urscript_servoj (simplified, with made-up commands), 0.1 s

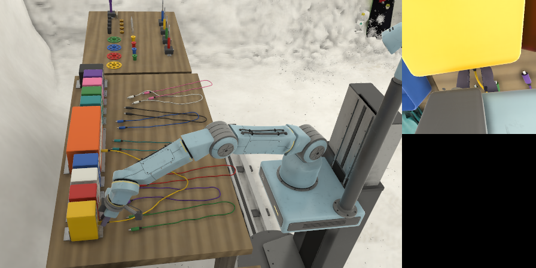R joints -15 67 -5 48 -15 48 4, 818 165 57, 41 0 -91, -1 -100 0, 18. Torso joints 539. Base. Camera 719 1063 1138, -18 -77 -62, -98 17 7
servoj([-0.2704, 1.1684, -0.0863, 0.8413, -0.2561, 0.8369, 0.0648])
rq_move(192)
set_torso([0.539])
set_base([0.000, 0.000, 0.0000])

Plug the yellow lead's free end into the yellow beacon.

servoj([-0.2754, 1.0680, -0.0876, 0.9852, -0.2460, 0.7758, 0.0846])
rq_move(181)
set_base([0.000, 0.000, 0.0001])
